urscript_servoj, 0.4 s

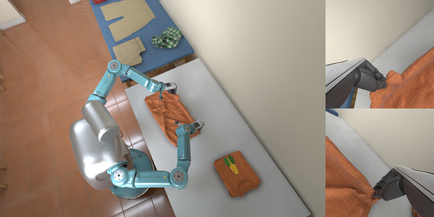R joints 105 36 -98 97 -134 61 -109, 660 -146 853, 15 1 -99, 99 7 15, 0, tips 14 40 125, 22 49 125, 7 52 126. L joints 122 38 -111 103 56 -61 79, 643 164 907, 14 0 -99, -99 -1 -14, 0, tips 16 -40 125, 22 -52 126, 3 -48 126. Torso joints 178. Base. Camera 347 -535 2118, 12 46 -88, 87 -47 -12
servoj([1.8253, 0.6342, -1.7110, 1.6938, -2.3366, 1.0674, -1.8964]) # right
rq_move(255) # right
set_thumb([0.014, 0.040, 0.125]) # right
set_index([0.022, 0.049, 0.125]) # right
set_middle([0.007, 0.052, 0.126]) # right
servoj([2.1240, 0.6606, -1.9295, 1.7949, 0.9735, -1.0718, 1.3778]) # left
rq_move(255) # left
set_thumb([0.016, -0.040, 0.125]) # left
set_index([0.022, -0.052, 0.126]) # left
set_middle([0.003, -0.048, 0.126]) # left
set_torso([0.178])
set_base([0.000, 0.000, 0.0000])

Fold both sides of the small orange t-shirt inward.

servoj([1.8075, 0.6780, -1.7169, 1.7929, -2.4212, 1.0820, -1.8261]) # right
set_thumb([0.020, 0.080, 0.103]) # right
set_index([0.017, 0.023, 0.111]) # right
set_middle([0.005, 0.038, 0.118]) # right
servoj([2.1437, 0.6818, -1.9535, 2.0000, 0.8666, -1.2261, 1.6157]) # left
set_thumb([0.020, -0.081, 0.103]) # left
set_index([0.018, -0.024, 0.111]) # left
set_middle([0.006, -0.034, 0.117]) # left
set_torso([0.179])
set_base([0.000, 0.000, -0.0003])
